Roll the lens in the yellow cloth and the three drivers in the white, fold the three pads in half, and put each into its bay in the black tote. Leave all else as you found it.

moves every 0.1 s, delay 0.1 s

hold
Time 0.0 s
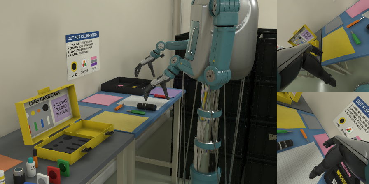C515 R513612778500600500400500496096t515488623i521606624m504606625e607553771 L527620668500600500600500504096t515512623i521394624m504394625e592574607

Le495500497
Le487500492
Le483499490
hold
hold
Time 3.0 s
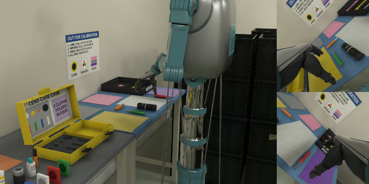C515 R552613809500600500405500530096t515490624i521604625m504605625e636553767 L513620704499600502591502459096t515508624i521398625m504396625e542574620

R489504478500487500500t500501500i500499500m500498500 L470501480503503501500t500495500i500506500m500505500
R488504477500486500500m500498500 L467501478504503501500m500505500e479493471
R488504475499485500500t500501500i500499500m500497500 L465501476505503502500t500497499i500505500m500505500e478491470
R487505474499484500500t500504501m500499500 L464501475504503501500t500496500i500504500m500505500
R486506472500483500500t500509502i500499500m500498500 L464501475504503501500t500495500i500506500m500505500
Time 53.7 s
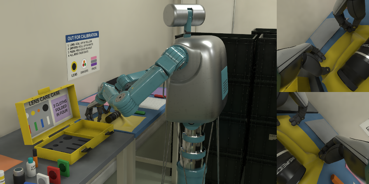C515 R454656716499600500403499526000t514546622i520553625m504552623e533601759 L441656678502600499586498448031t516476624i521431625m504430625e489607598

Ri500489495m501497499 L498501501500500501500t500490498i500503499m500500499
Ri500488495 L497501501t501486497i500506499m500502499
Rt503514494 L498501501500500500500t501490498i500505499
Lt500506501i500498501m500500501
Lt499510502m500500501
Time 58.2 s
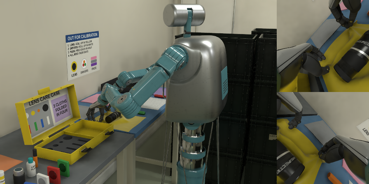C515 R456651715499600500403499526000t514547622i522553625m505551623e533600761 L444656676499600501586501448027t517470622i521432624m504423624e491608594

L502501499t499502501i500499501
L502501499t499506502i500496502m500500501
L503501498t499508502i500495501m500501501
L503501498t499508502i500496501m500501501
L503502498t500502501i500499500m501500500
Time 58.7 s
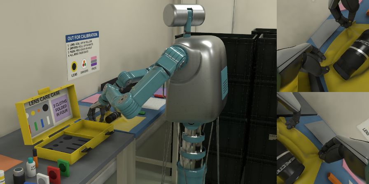C515 R456651715499600500403499526000t514547622i522553625m505551623e533600761 L445656676499600501586501448029t516473623i521431625m504427625e492608593

L503502498t500495500i500503500m500502500
L503502498t501489498i500507499m500504499e499497498
L502502498t501485496i500510498m500506498
L502502498t502482495i500512497m500508498
Lt501488497m500507499
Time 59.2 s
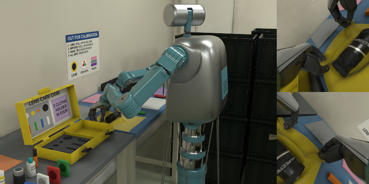C515 R456651715499600500403499526000t514547622i522553625m505551623e533600761 L446656675499600501586501448019t516466623i521436624m504428625e492607592

L502501499t500493498i500505499m500506499
Li500502500
L501500499t500500501m500503500
L501500499499500500500t500503502i500500501
Lt499505502i500498501m500501501
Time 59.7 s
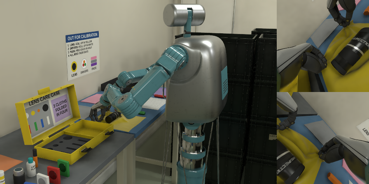C515 R456651715499600500403499526000t514547622i522553625m505551623e533600761 L447657674499600501586501448001t516455620i521444623m504436623e492607591

Lt499505502i500498501
Lt499505502i500498501
Lt500505502i500498501m500500501
hold
Lt500505502
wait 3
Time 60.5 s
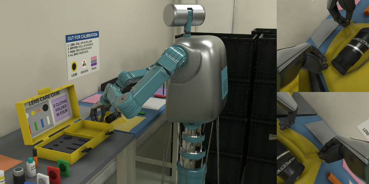C515 R456651715499600500403499526000t514547622i522553625m505551623e533600761 L447656674499600500586501448009t516462623i521440625m504436625e492607592

Li500499501
Lt499505501i500498501m500501500
Lt499504501
Lt500499500i500502499
Lt500495499i500504499m500502500
Lt500496499m500502499
Lt500492497i500506498m500504498
Lt501488495i499508497m500506498
Lt501487495i499508497
hold
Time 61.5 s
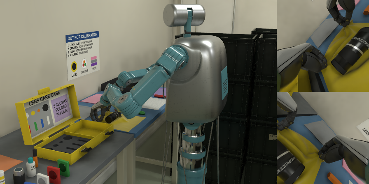C515 R456651715499600500403499526000t514547622i522553625m505551623e533600761 L447657674499600500586501448000t516455621i521445623m504440624e492607592

Lt502490496i500508497m500503499
hold
Li500509497
Lt502490496
Lm500502500
hold
Li499509496
Lt503489495i499510496m501502499
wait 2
Lm500502499
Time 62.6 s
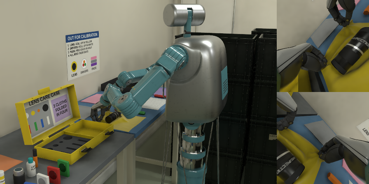C515 R456651715499600500403499526000t514547622i522553625m505551623e533600761 L447657674499600500586501448000t515452621i522445624m505444623e492607592

R501500500 L500500501
R502499499 L500498501
R502497499 L500495501
R503496499e499496503 L500493500
R504496498 L500492500
R505496498 L499492501
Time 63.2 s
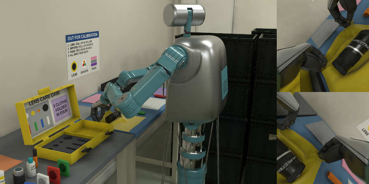C515 R457650715499600500403499526000t514547622i522553625m505551623e533600761 L447654674499600500586501448000t515452621i522445624m504445623e491606592

R504496498 L499492501t500505503i499501501m500501502
R504496498 L499492501
R503497498 L499493500t500504503i500503501
R502498499 L500495500i500505500m500504501
Lt501497499i500504499m500501500
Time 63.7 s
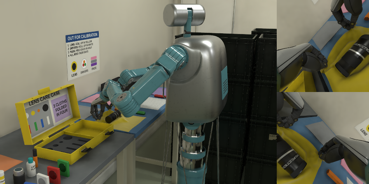C515 R459648714499600500403499526000t514547622i522553625m505551623e533599762 L447650675499600500586501448000t514457624i521446626m504446625e490605592

R501499500 Lt502487495i499509496m500504498
L500500500t502488496
Lt501497499i500503499m500501500
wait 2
R501498500 L500497500i499503499
R502495499500500501500 L501494500501500501500
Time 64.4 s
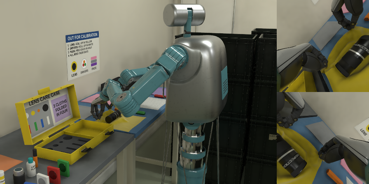C515 R460648714499600500403499526000t514547622i522553625m505551623e533599762 L447650675499600500586501448000t514457624i522447626m504448625e490605592

R504493499 L502490499
R505491499501500502500 L502489498501500501500t501497499
R506491499501500502500 L502488499501500502500
R506492498501500502500 L503489499501500503500
R507493497501500502500 L504491499502500503500
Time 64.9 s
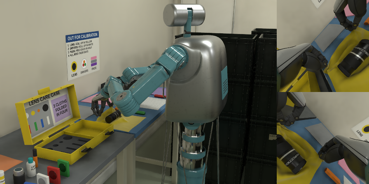C515 R462644713496600501404496526000t514547622i522553625m505551623e534599764 L448644674496600502585504448000t514457624i521447626m504448625e490604590

R508494497501500503500 L505493498502500503500i500502499
R509494496501500504500 L506493497502500503500
R510494496501500504500 L508494497502500504500
R511495495501500504500 L508495497503500504500
R510496496501500505500 L508495497503500504500
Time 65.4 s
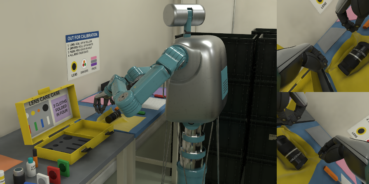C515 R466640711489599503404489526000t515547622i522553625m505551623e535600765 L451641673490599506585512449000t514457624i521447625m504448625e492603587

R508497496501500504500 L507496498502500503500
R507498497501500503500 L505497498501500503500
hold
Rt503512495 L501500499
Rt501504498i499495498m499500501
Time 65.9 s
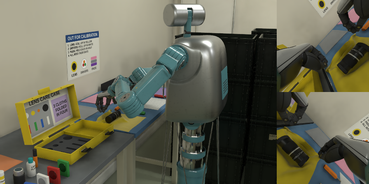C515 R470639710483599504405483526000t515547622i522553625m505551623e537601766 L453639672485598509584517449000t514457624i521447625m504448625e494603583

Rt500496501i499500500m499503502
Rt500495501i500501501
R500500504499499500500t500495501m500503501 Lt501502500i500499500m500497500
R500500509499498499500t500495501i501502501m500502501 L500500501t500513501i500489501m500492500
R500500515498497498500t500492501i500505500m500505500e506493517 L500500503t500521501i501483501m500481501
R499500519497496498500t500495501i500503500m500502500 L499500506500499499500t500522500i500481500m500485500
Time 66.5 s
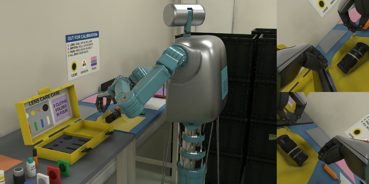C515 R470639712484599503404484524000t514541623i522555626m504555625e538601768 L453639672485598509584517449000t515460624i521444626m504445625e494603583

R498500523496495497500t501492501i500506500m500507500 L498501511499499498500m500487500
R498501525496495496500t501498500i500502500m500502500 L497502516498499497500t501506500i499494499m500493500
R498501526496495496500t501493500i500506500m500507500 L495502521498498496500
R498500527495494496500t500499500i499501499m500501500 L495503524498498496500
R499500527495494496500t500494500i499506499m500506500 L495503526497498496500
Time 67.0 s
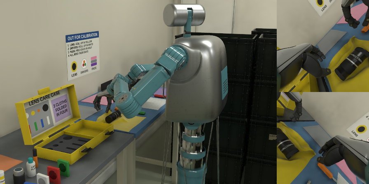C515 R469639723490599496402491517013t515533624i522561626m504561625e544597779 L452640679489599506586512451040t515481624i521426625m504426626e491607592

R499500526496495497500t500499500i500501500m500501500 L495503526497498496500
R498500523497496497500t500494500i500507500m500506500 L495503525498498496500
R498500520497496497500t500498500i500501500m500501500e507489512 L496504523498497496500
R499500516497497497500t500493500i500506500m500506500 L496505518498497496500
R500500513498498498500i500505500m500505500 L497505514499498497500
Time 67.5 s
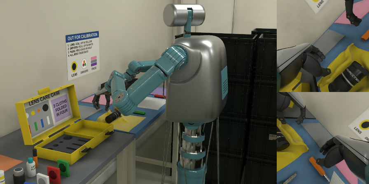C515 R469639736497599488400498508026t515527624i521567625m504567625e550592788 L450642692497600501589503454040t515480625i521426625m504426626e487609610

R500500508 L498507509499498498500e498499511
R500500502500499500500 L498509505500497499500e499500507
L499512504500497500500
L499515503500497500500
L499515502500498499500
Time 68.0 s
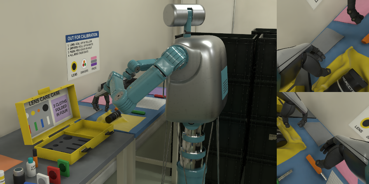C515 R469639740499599486400500505035t515522624i521572625m504572625e552590790 L449646697501600500591499458040t515480625i521426625m504426626e486610616

L500514501500498499500
L500512500
L500510500
L500509500
L500508500
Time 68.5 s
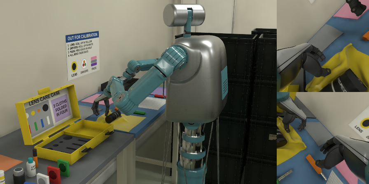C515 R469639740499599486400500505035t515522624i521572625m504572625e552590790 L449653698502600499592498461040t515480625i521426625m504426626e488612617

L500506500
L500504500
hold
hold
hold
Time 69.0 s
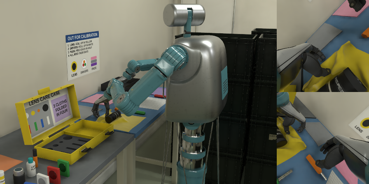C515 R469639739499599486400500505035t515522624i521572625m504572625e552590790 L449656698502600499592498461040t515480625i521426625m504426626e489613617

Lt500499500i500501500m500501500
L501500500500500501500t500495500i500502500
L502500499t500490498i500505499m500503499
L502501499t500495500i500504500m500505500
L502501499i500504500m500505500
L502500499t500499500i500503500m500505500
L502500499500500501500t500498500i500504500m500504500
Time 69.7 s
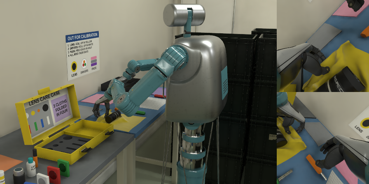C515 R469639739499599486400500505035t515522624i521572625m504572625e552590790 L450656697501600500592499461028t515474624i521430625m504430625e490614617

L502500499t500493498i500504499m500502499
L502500499t501485496i500509498m500504498
Lt502479493i500512496m500507497
Lt501485495i500509497m500505498
Lt500494498i500504499m500503500
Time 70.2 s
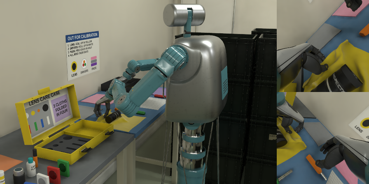C515 R469639739499599486400500505035t515522624i521572625m504572625e552590790 L450656697500600499592500461006t516460621i521441623m504437623e490614616

Lt500500501i500501501
Lt500502502i500500501m500500501
Lt500504502i500499501m500500501
Lt499505502
Lt499505502i500498501m500500501
Lt499504502i500498501
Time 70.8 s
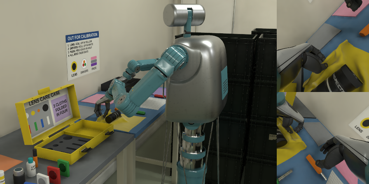C515 R469639740499599486400500505035t515522624i521572625m504572625e552590790 L450656697500600500592500461005t516460622i521441624m504440624e490614616

Lt499509502i500495501m500496501
Lt500508501
hold
hold
hold
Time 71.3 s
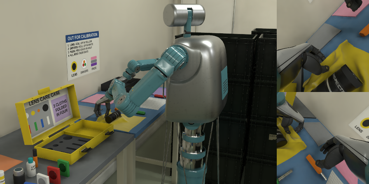C515 R469639740499599486400500505035t515522624i521572625m504572625e552590790 L450656697500600500592500461019t515470624i521436625m504436625e490614616

hold
Lt500499500m500501500
L501500500t500494499i500503499m500502499
Lt501489498i500506499m500504499
Lt501489497i500506498
Lt501485495i499509497m500505498
L501500499t501487495i499509497m500506498
Lt502484493i499511496m500507497
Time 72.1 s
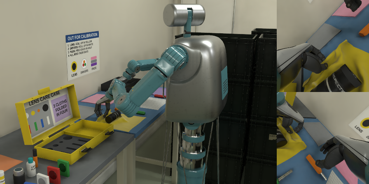C515 R469639740499599486400500505035t515522624i521572625m504572625e552590790 L451656697500600500592500461001t516458621i521443623m504440624e490614616

L501501499t502484493i500512496
L501501500i500513495m500504499
Lt503484493m500504499
L501500500t503484492i499514494
Lm500505499
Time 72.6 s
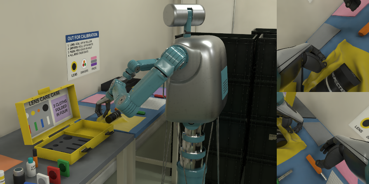C515 R469639740499599486400500505035t515522624i521572625m504572625e552590790 L451656697500600500592500461000t516455621i522443624m504445623e490614615

Lt503484492i498515494
hold
Lt503484493m501505498
Lt503483493i498515494
Lt503483492i498515494
Lt503482491i498516493m500506497
Lt503482491i498517493m500507497
hold
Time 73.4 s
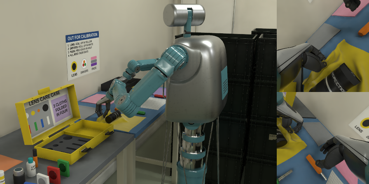C515 R469639740499599486400500505035t515522624i521572625m504572625e552590790 L451656696500600500592500461000t515454621i522443625m504446624e491614615

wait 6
Li499518492
hold
hold
Lt504481491
L500499500
L501496500
L501493499501500501500
L501491499m501508496
L502491499
